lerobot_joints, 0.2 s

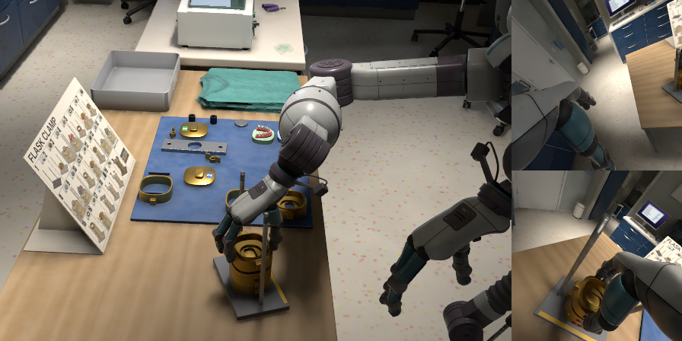R joints 105 18 -81 100 46 -80 63, 745 151 114, 0 -1 -100, 95 30 0, 80, tips 22 8 153, 34 108 155, 9 108 155. L joints 83 111 -38 136 81 -73 58, 476 491 322, 1 0 -100, -92 -39 -1, 119, tips 22 14 152, 30 -130 154, 6 -130 154. Torso joints 434. Base. Camera 792 1243 1019, -4 -84 -54, -100 2 4
{"right_j1.pos": 104.8, "right_j2.pos": 18.3, "right_j3.pos": -80.7, "right_j4.pos": 99.8, "right_j5.pos": 46.1, "right_j6.pos": -80.1, "right_j7.pos": 63.1, "right_grip.pos": 67, "right_thumb_x.pos": 21.6, "right_thumb_y.pos": 7.6, "right_thumb_z.pos": 153.4, "right_index_x.pos": 33.6, "right_index_y.pos": 107.9, "right_index_z.pos": 154.8, "right_middle_x.pos": 8.9, "right_middle_y.pos": 108.0, "right_middle_z.pos": 154.7, "left_j1.pos": 82.7, "left_j2.pos": 110.8, "left_j3.pos": -37.6, "left_j4.pos": 135.8, "left_j5.pos": 81.2, "left_j6.pos": -73.0, "left_j7.pos": 57.7, "left_grip.pos": 100, "left_thumb_x.pos": 21.5, "left_thumb_y.pos": 13.7, "left_thumb_z.pos": 151.9, "left_index_x.pos": 29.9, "left_index_y.pos": -129.6, "left_index_z.pos": 153.6, "left_middle_x.pos": 5.8, "left_middle_y.pos": -130.1, "left_middle_z.pos": 154.5, "t1.pos": 434.2, "forward.pos": 0.0, "left.pos": 0.0, "turn_left.pos": 0.0}

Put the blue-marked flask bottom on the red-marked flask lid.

{"right_j1.pos": 104.4, "right_j2.pos": 18.3, "right_j3.pos": -80.8, "right_j4.pos": 99.7, "right_j5.pos": 45.7, "right_j6.pos": -79.8, "right_j7.pos": 63.1, "right_grip.pos": 54, "right_thumb_x.pos": 22.7, "right_thumb_y.pos": 34.5, "right_thumb_z.pos": 151.4, "right_index_x.pos": 32.8, "right_index_y.pos": 93.9, "right_index_z.pos": 154.5, "right_middle_x.pos": 9.2, "right_middle_y.pos": 96.1, "right_middle_z.pos": 153.6, "left_j1.pos": 82.8, "left_j2.pos": 110.9, "left_j3.pos": -37.7, "left_j4.pos": 135.8, "left_j5.pos": 81.2, "left_j6.pos": -72.9, "left_j7.pos": 57.8, "left_grip.pos": 100, "left_thumb_x.pos": 21.5, "left_thumb_y.pos": 13.7, "left_thumb_z.pos": 151.9, "left_index_x.pos": 29.9, "left_index_y.pos": -129.6, "left_index_z.pos": 153.6, "left_middle_x.pos": 5.8, "left_middle_y.pos": -130.1, "left_middle_z.pos": 154.5, "t1.pos": 434.4, "forward.pos": 0.1, "left.pos": -0.1, "turn_left.pos": 0.0}
